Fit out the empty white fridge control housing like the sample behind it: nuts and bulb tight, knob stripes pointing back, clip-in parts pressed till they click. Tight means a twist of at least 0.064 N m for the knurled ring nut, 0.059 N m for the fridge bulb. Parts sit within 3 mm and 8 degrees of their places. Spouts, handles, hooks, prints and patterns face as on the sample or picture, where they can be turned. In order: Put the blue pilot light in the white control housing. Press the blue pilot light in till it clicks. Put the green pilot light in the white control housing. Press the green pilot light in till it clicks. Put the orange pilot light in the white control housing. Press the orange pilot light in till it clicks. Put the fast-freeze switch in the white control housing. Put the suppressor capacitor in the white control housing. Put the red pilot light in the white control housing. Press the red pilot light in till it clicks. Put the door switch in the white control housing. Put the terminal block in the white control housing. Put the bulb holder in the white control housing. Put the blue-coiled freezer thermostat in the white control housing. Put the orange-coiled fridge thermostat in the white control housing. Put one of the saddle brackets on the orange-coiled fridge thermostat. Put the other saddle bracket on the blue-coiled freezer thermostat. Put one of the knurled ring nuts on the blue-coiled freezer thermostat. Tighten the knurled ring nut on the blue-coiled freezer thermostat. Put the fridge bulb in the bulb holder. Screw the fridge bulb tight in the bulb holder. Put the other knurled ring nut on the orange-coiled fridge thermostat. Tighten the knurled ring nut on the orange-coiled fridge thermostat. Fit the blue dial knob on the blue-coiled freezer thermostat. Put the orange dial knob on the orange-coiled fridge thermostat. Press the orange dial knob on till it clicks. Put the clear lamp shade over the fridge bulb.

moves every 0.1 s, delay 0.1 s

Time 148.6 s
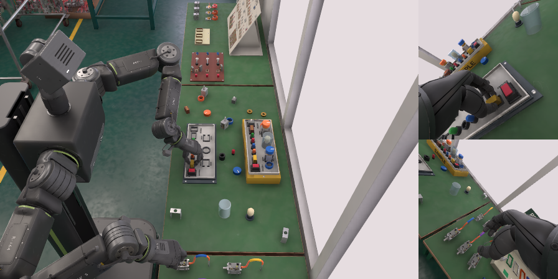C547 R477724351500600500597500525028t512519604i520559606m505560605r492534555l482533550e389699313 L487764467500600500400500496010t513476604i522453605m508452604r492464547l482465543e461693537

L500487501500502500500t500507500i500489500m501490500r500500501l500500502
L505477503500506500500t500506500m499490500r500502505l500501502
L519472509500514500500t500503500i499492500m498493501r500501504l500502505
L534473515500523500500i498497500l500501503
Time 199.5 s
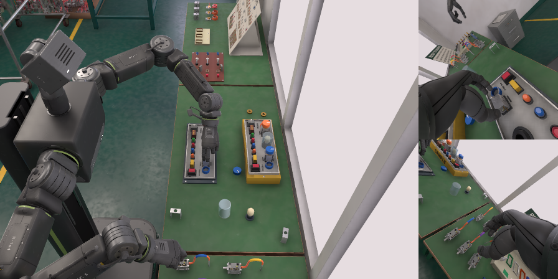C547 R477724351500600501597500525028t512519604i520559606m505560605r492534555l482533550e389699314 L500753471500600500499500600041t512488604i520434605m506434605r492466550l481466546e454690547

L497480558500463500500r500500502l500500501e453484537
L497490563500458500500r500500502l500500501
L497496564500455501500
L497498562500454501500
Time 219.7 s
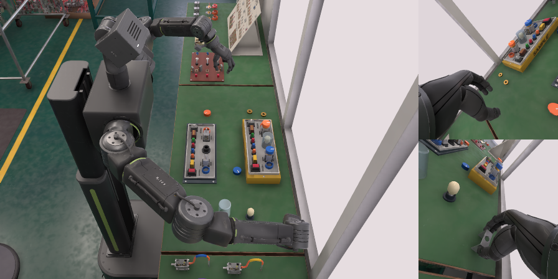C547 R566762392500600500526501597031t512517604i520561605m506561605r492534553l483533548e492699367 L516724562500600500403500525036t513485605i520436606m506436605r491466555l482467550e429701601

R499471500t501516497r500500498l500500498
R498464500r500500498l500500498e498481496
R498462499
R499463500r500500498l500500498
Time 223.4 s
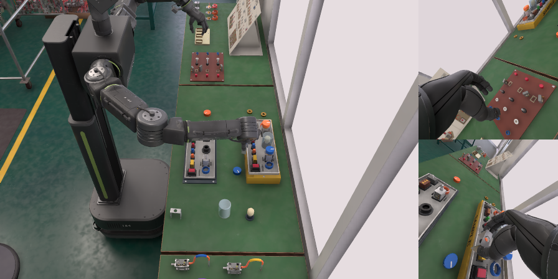C547 R535739470499600499533501594031t512517604i520561605m506561605r492536547l482535543e457687437 L487724638500600500403500525036t513485605i520436606m506436605r491466555l482467550e400700677

R455493542500542499500
R454496545501545499500e467483483
R454499546502546499500
R455503546502546500500t502517496i500492499m499492498r499501499l500501499
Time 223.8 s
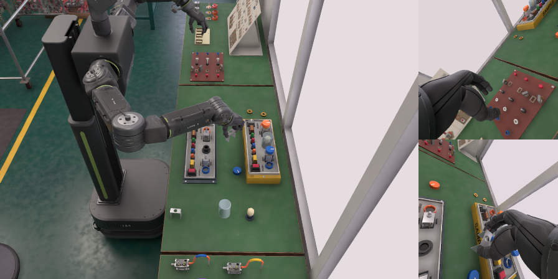C547 R521736483500600497573502568031t512517604i520561605m506561605r492536547l482535543e443682428 L486724638500600500403500525036t513485605i520436606m506436605r491466555l482467550e400700677

R456507545502545500500
R458513542502542499500
R468526532501533498500
R480537521501523498500e534508522
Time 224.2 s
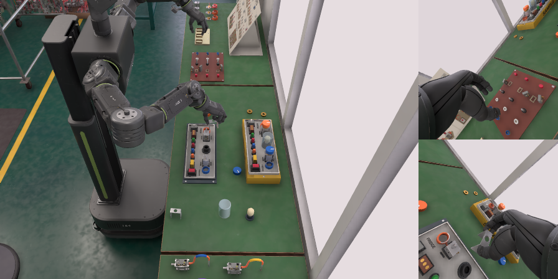C547 R505739499499600499598502521031t513517604i521561606m505561605r491536547l481536542e445679430 L487724638500600500403500525036t513485605i520436606m506436605r491466555l482467550e400700677

R490539510
R495532503501505500500
R497519499
R498508499
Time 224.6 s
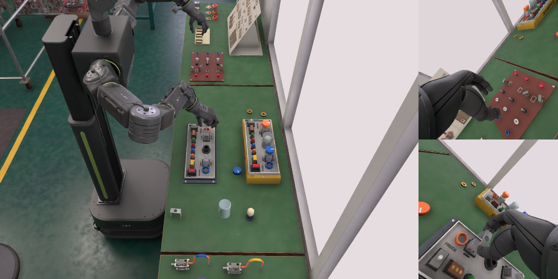C547 R500752505500600499600500500031t513517604i521561606m505561605r491536547l481536542e455682436 L487724638500600500403500525036t513485605i520436606m506436605r491466555l482467550e400700677

hold
hold
hold
R500500498500499500500
R500501497
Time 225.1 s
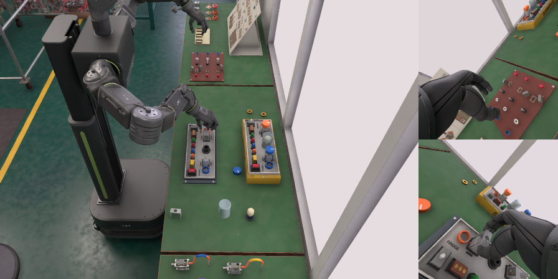C547 R499754505500600500600500500031t513517604i521561606m505561605r491536547l481536542e455684436 L487724638500600500403500525036t513485605i520436606m506436605r491466555l482467550e400700677

R499504497
R499507498
R499509499
R499510499
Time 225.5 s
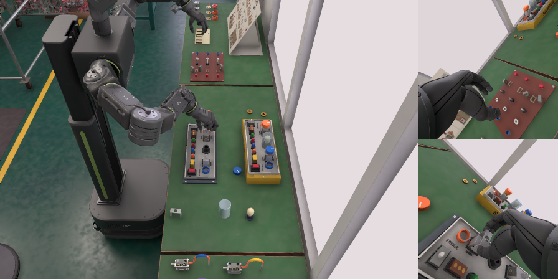C547 R499755504500600500600500501031t513517604i521561606m505561605r491536547l481536542e455684435 L487724638500600500403500525036t513485605i520436606m506436605r491466555l482467550e400700677

R499511499
R499510499
R499508500
R499506500
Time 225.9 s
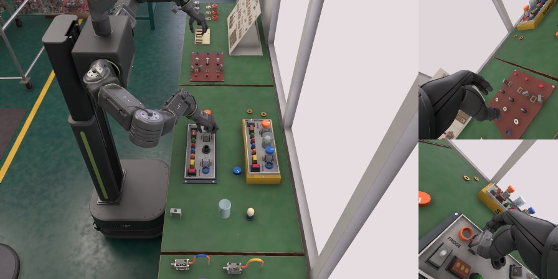C547 R500759504500600500600500501031t513517604i521561606m505561605r491536547l481536542e455687436 L487724638500600500403500525036t513485605i520436606m506436605r491466555l482467550e400700677

hold
hold
hold
hold
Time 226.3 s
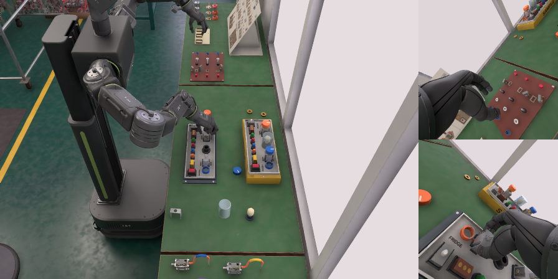C547 R500760504500600500600500501031t513517604i521561606m505561605r491536547l481536542e456687436 L487724638500600500403500525036t513485605i520436606m506436605r491466555l482467550e400700677

R499503499t502525492i499487497m499488496r500500501l500499501
R499505499t503532488i498484495m499485494
R499506499
R499508499t504533487i498482495m500484494
R500509499t504531488i498487496m501483494r500500499
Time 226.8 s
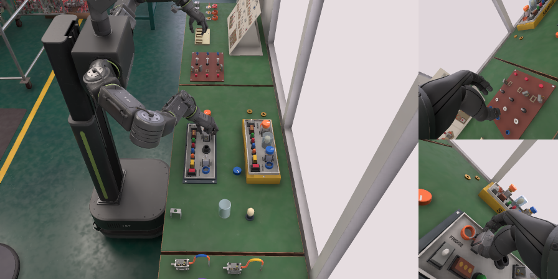C547 R499761504500600500600500501028t512519604i521558605m503561605r491536547l481535543e456688436 L486724638500600500403500525036t513485605i520436606m506436605r491466555l482467550e400700677

R500511498
R500512498i497488496m501483495e503503502
R500513498
R500513498
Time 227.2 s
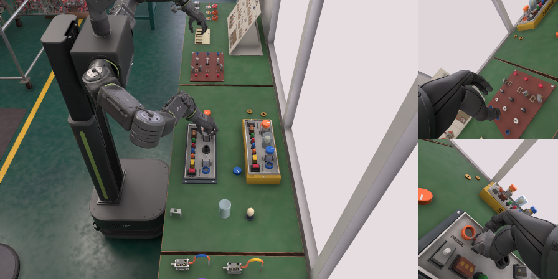C547 R499761504501600500600499501026t513520604i521555604m504562604r491536547l481535543e456688436 L486724638500600500403500525036t513485605i520436606m506436605r491466555l482467550e400700677

hold
hold
hold
R500506498t501516496i498494499m500491498
R500501498t500501500i500500501m500499500
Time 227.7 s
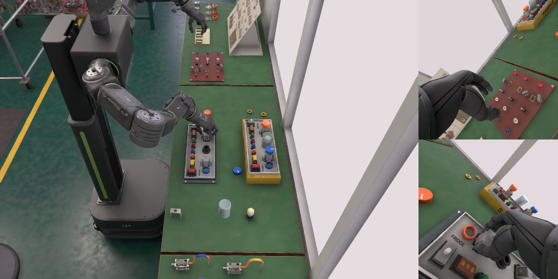C547 R499762504501600500600499501026t513520603i521554604m504562604r491536547l481535543e457688437 L486724638500600500403500525036t513485605i520436606m506436605r491466555l482467550e400700677

R500500498t500499500i500501500m500501500
R500500498t500499500i500502500m500501500
Rt500499500m500502500
R499497498t500499500i500503500m500503500
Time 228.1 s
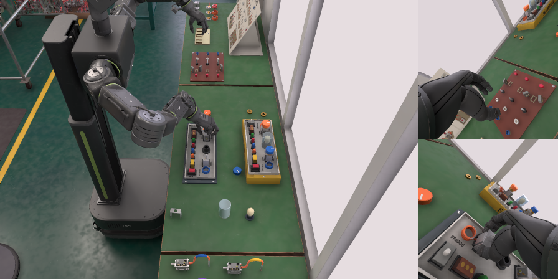C547 R500762504500600500600500501030t512516604i521555604m504563604r491536547l481535543e456688437 L487724638500600500403500525036t513485605i520436606m506436605r491466555l482467550e400700677

R499485497t500492500i500513500m500509500r500499503l500500501
R499472495t500491500i499517500m501508500l501498503
R495465481t500493500i498517500m501505500r500498506l501499504e473484481
R489467465i498507501m501500501r500500504l501499502e456490473
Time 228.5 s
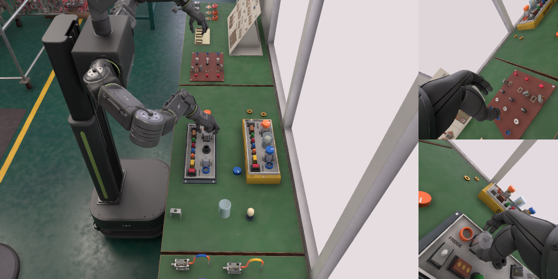C547 R500757504500600500600500501045t512511604i522566605m504570605r491535549l481534544e455686435 L487724638500600500403500525036t513485605i520436606m506436605r491466555l482467550e400700677

R485477449500501500500i499500501r500500503l500500501
R482487440500502500500i500496501r500500502l500500501
R482496436i500497500
R481499435500502501500t501500501l501500501
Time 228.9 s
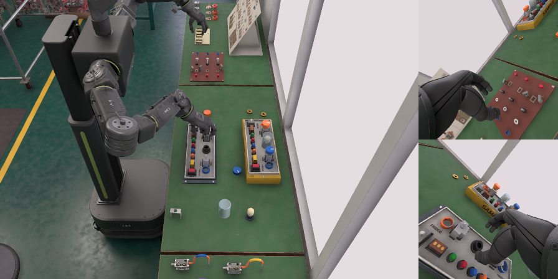C547 R495748488500600500600500500051t512508604i520572605m505570605r491535553l482533547e435686424 L487724638500600500403500525036t513485605i520436606m506436605r491466555l482467550e400700677

R482500435500502500500r500500501l501500501
R481500435500503500500r500500501l500500501
R481500435499503500500l500500501
R481500434l500500501
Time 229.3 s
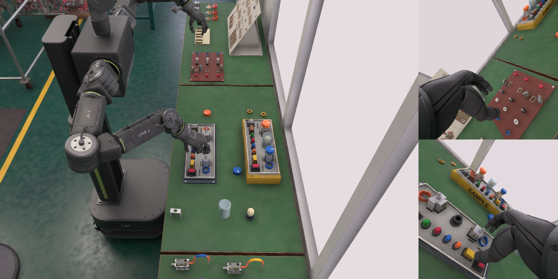C547 R489748465500600501600500497050t513507605i520571605m505570606r491534554l482533548e406697418 L487724638500600500403500525036t513485605i520436606m506436605r491466555l482467550e400700677

R481500434499502500500r500499501
R481500434499502500500l501500501
R481500435499502500500e467510511
R482501436499502500500e473510510
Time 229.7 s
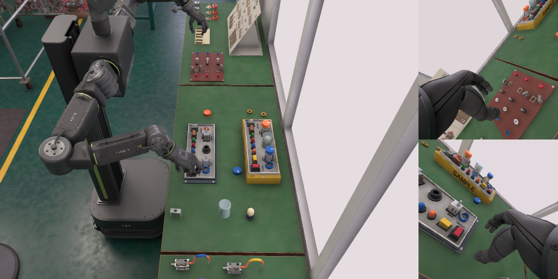C547 R483748442500600501600500495050t513508605i520571605m505570606r492534556l482533549e387702421 L487724638500600500403500525036t513485605i520436606m506436605r491466555l482467550e400700677

R482504438499502500500e481507508
R483508443e487505506
R487513455499501500500
R491516470499501500500
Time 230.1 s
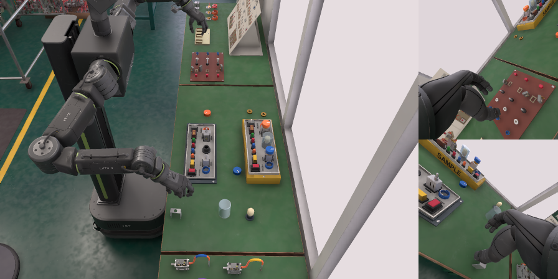C547 R477749419500600501600500492050t513508605i520571605m505570606r492534556l482533550e379705425 L487724638500600500403500525036t513485605i520436606m506436605r491466555l482467550e400700677

R495512485
R498506494
hold
hold
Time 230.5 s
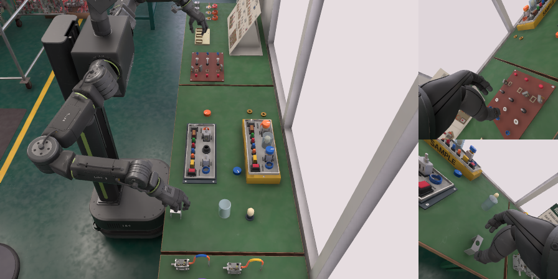C547 R475754411500600500600500492050t513508605i520571605m505570606r492534556l482533550e378706425 L487724638500600500403500525036t513485605i520436606m506436605r491466555l482467550e400700677

hold
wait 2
R500499502
hold
hold
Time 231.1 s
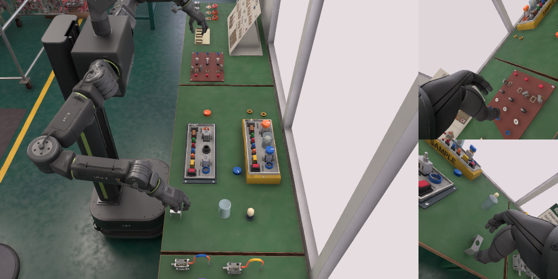C547 R475754411500600500600500492050t513508605i520571605m505570606r492534556l482533550e378706425 L487724638500600500403500525036t513485605i520436606m506436605r491466555l482467550e400700677

hold
R499506500501501500500
R499513500
R499518500
R499519500
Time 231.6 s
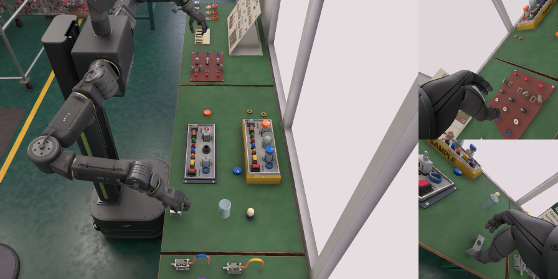C547 R475756411500600501600500491050t513508605i520571605m505570606r492534556l482533550e379705425 L487724638500600500403500525036t513485605i520436606m506436605r491466555l482467550e400700677

R499516500
R499512500
R499506500
hold
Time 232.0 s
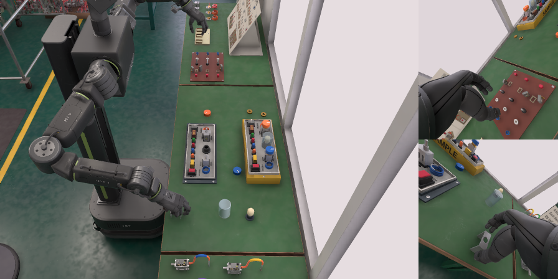C547 R475762411500600501600500491050t513508605i520571605m505570606r492534556l482533550e379705425 L487724638500600500403500525036t513485605i520436606m506436605r491466555l482467550e400700677

hold
hold
Rt500504500i500495500m500495500
hold
Rt500504500i500495500m500495500
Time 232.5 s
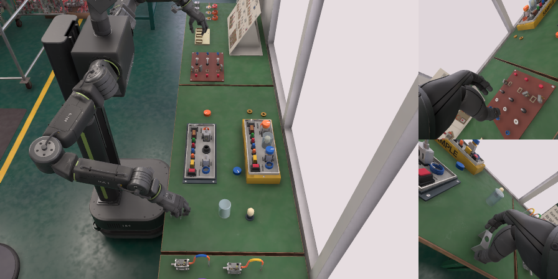C547 R475762411500600501600500491046t513509605i520568605m505568606r492534556l482533550e379705425 L487724638500600500403500525036t513485605i520436606m506436605r491466555l482467550e400700677

Rt500504500i500495500m500494500
Rt500504500i500495500m500494500
Rt500504500i500495500m500494500
Rt500504500i500495500m500494500
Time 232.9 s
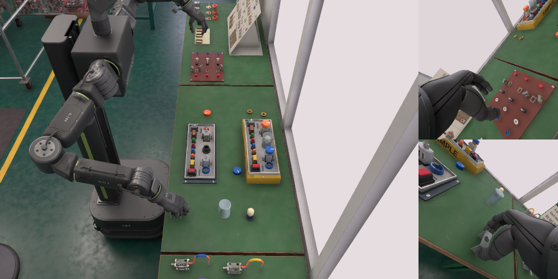C547 R475762411500600501600500491035t513514605i520562605m505561606r492534556l482533550e379705425 L487724638500600500403500525036t513485605i520436606m506436605r491466555l482467550e400700677

Rt499500500i500495500m500499500
Ri500497500
Rt500508498m500496498r500500499
Rt501516497i499496499m500493497r500500498l500500498
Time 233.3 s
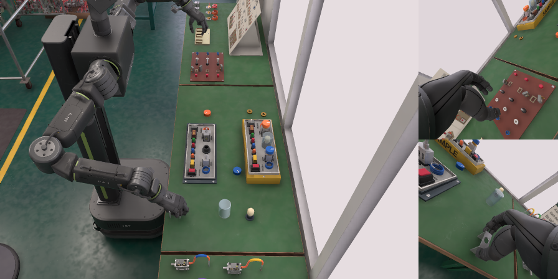C547 R475762411500600501600500491034t512512605i520559606m505560606r492534556l482533550e379705425 L487724638500600500403500525036t513485605i520436606m506436605r491466555l482467550e400700677

Rt502520496i499494498m500491497r500500497
R499498500t502518496i499492498m500491497e499503501
R499495500m500490497r500500498l501500498e499503501
R499489500r500500498e499502501
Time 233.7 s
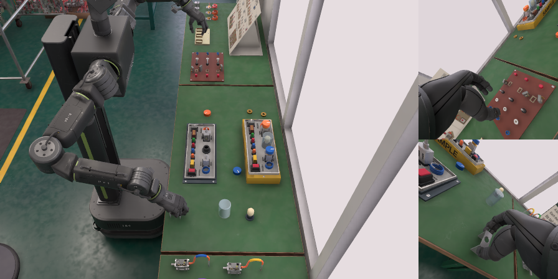C547 R474762411500600501600500491031t513515604i520559605m505559605r492533553l482533548e379706425 L487724638500600500403500525036t513485605i520436606m506436605r491466555l482467550e400700677

R500481500r500500498l501500498e497500501
R500481501
R499487501r500500498l500500498
hold
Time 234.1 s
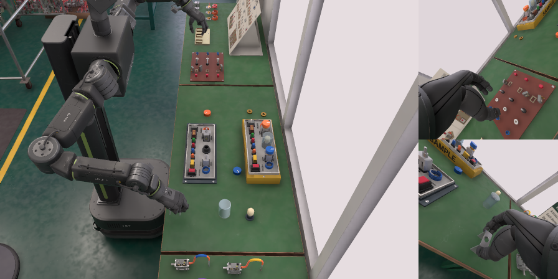C547 R475757411500600501600500491031t514515604i520559605m505559605r492533551l483533546e379706425 L487724638500600500403500525036t513485605i520436606m506436605r491466555l482467550e400700677

R499498500
Rr500501498l500501499
hold
R501493503
R503480507
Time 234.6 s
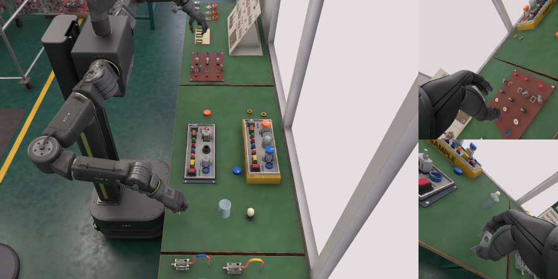C547 R474756411500600501600500491031t514515604i520559605m505559605r492534549l482534544e378706425 L487724638500600500403500525036t513485605i520436606m506436605r491466555l482467550e400700677

R507470518500499500500
R514465532500498500500t500517497r500501499l500501499
R520469545500497500500e517495493
R524476554500496500500e525495491
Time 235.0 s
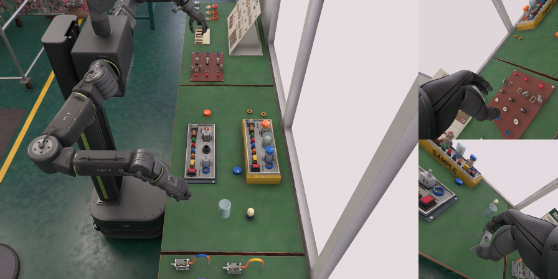C547 R478746419500600500600500492031t513515604i520559605m505559605r492535548l482535543e380704424 L487724638500600500403500525036t513485605i520436606m506436605r491466555l482467550e400700677

R526483558500496500500
R526488560500496500500
R526492560500496500500t501518496r499501499
R526496561500496500500
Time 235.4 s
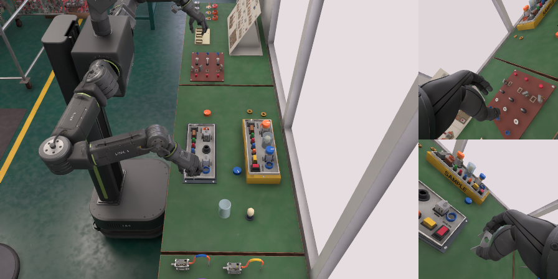C547 R487740440499600500600501497031t513515605i520559605m505559605r492535548l482535543e390701421 L487724638500600500403500525036t513485605i520436606m506436605r491466555l482467550e400700677

R526499561500496500500
R526503561501496500500
R523513552501497499500
R516528538
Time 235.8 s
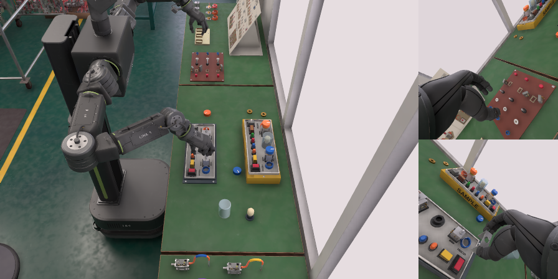C547 R497740461499600499600501501031t513515605i520559605m505559605r491536547l482535543e409694418 L487724638500600500403500525036t513485605i520436606m506436605r491466555l482467550e400700677

R508536522
R502535509
R499525502500499500500
R499513499
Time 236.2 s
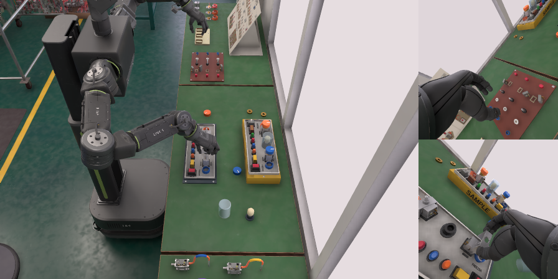C547 R500752469499600500600501502031t513515605i520559605m505559605r491536547l482535543e421692420 L487724638500600500403500525036t513485605i520436606m506436605r491466555l482467550e400700677

hold
hold
R499500500
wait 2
R498500499501501499500
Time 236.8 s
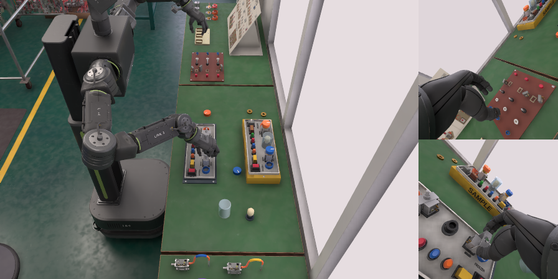C547 R500754469499600500600501503031t513515605i520559605m505559605r491536547l482535543e422693420 L487724638500600500403500525036t513485605i520436606m506436605r491466555l482467550e400700677

R498502498
R498505499
R499508499
R499509500
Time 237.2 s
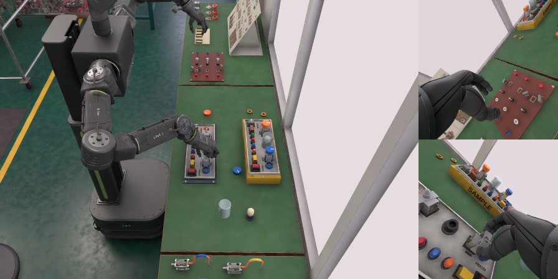C547 R500755469500600500600500502031t513515605i520559605m505559605r491536547l482535543e421693420 L487724638500600500403500525036t513485605i520436606m506436605r491466555l482467550e400700677

R499509500
R499509500
R499508500
R499506500
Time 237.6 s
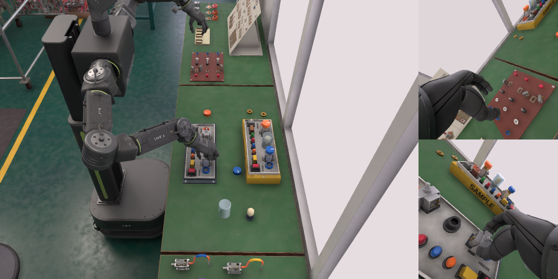C547 R500759469500600500600500502031t513515605i520559605m505559605r491536547l482535543e422693420 L487724638500600500403500525036t513485605i520436606m506436605r491466555l482467550e400700677

R499504500
hold
hold
R499503500t503521495i499490498m499489497
R499505500t504531489i499485495m499484494
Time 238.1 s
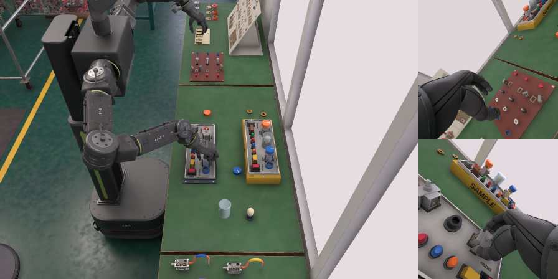C547 R500760469500600500600500502031t513515605i520559605m505559605r491536547l482535543e422694420 L487724638500600500403500525036t513485605i520436606m506436605r491466555l482467550e400700677

R499507499t504534488i498484495m499483493
R499508499i498483495
R499510499t503534488
R499511499
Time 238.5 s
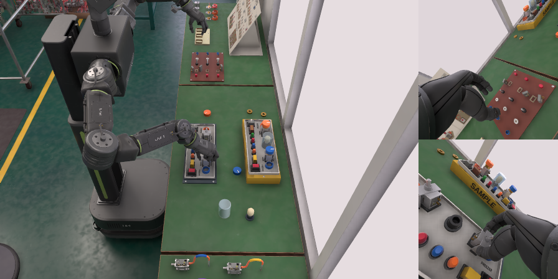C547 R500761469500600500600499502030t514516604i520558605m505558605r491536547l482535543e423694420 L486724638500600500403500525036t513485605i520436606m506436605r491466555l482467550e400700677

R499513498
R499514498
R500513498e505499501
hold
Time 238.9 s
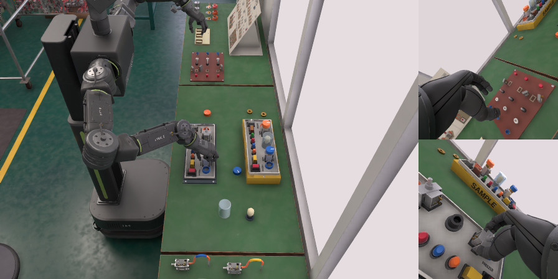C547 R500761469501600500600499502028t513517604i520555605m504559604r491536547l482535543e423694420 L486724638500600500403500525036t513485605i520436606m506436605r491466555l482467550e400700677

hold
hold
hold
R500506497t502526492i498490497m500487496
R500501497t501509498i499497499m500495499
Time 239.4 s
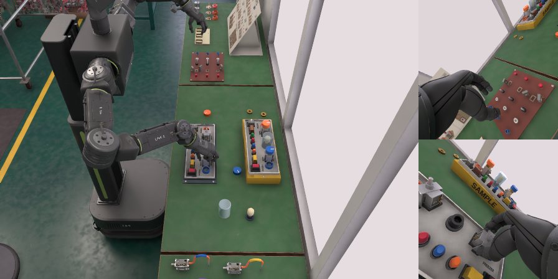C547 R500762469501600500600499503028t513516604i520555605m504558604r491536547l482535543e424693420 L486724639500600500403500525036t513485605i520436606m506436605r491466555l482467550e400699677

R500499497t500499500i500501500m501500500
Rt501499500i500502500m500501500
Rt501499500i499503500m500501500
R499497498t500499500i499503500m500502500
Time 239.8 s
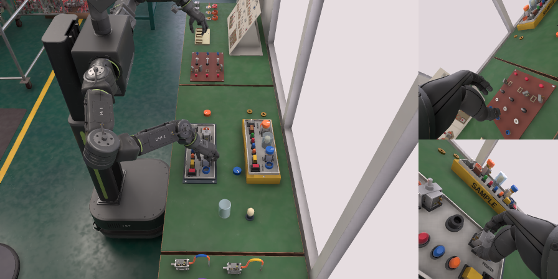C547 R500761469500600500600500503032t512514604i521556605m504560604r491536547l482535543e423693420 L487724638500600500403500525036t513485605i520436606m506436605r491466555l482467550e400700677

R499486498t500496500i499507500m500506500r500499501l500499501
R501473501t500495500i499509500m501507500r500498503
R508466514500497499500t500497500r500499505l500498504
R517467530500492500500t500500501i500504500l500499503
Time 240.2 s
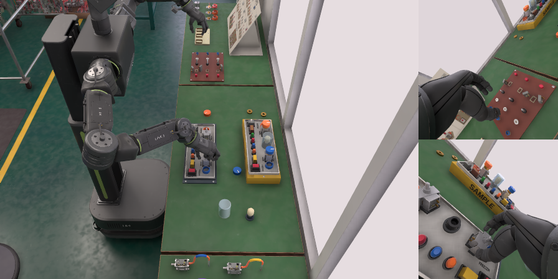C547 R500757469500600500600500502041t513510604i520564605m504565604r491535548l482534543e422693420 L487724638500600500403500525036t513485605i520436606m506436605r491466555l482467550e400700677

R526477544500488500500t500502500m501501500r500500503l501499505e545484514
R532487552500486500500m500500501e557482521
R534494555500484500500t500501500m500500501r500500502l501500503e559483527
R533498556500483500500e556487530
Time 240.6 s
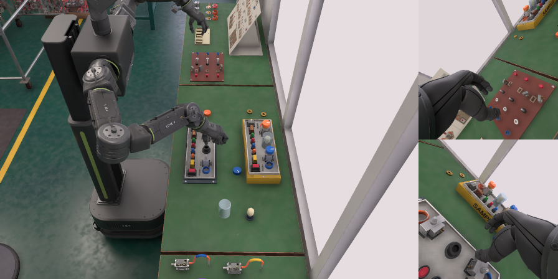C547 R509748482500600500599500514044t513511604i520568605m505568605r491534552l482533548e435688424 L487724638500600500403500525036t513485605i520436606m506436605r491466555l482467550e400700677

R533499557500482499500r500500502l500500501e553490534
R533499557501481499500e551493539
R534500557501480499500e547494541
R535500557501480499500r500500501
